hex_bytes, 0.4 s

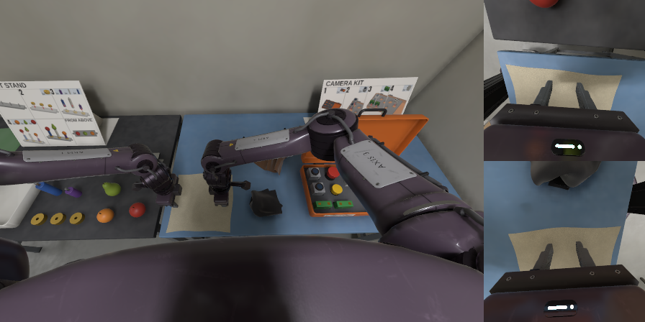R -70 682 241, 0 100 0, 1 0 -100, 45. L -266 689 240, 0 100 0, 0 0 100, 47. Base. Head -3 58. Camera 725, 0 85 52, 100 0 0

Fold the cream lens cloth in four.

7F87FE9178008008009638068008E3800800800931800800800800800
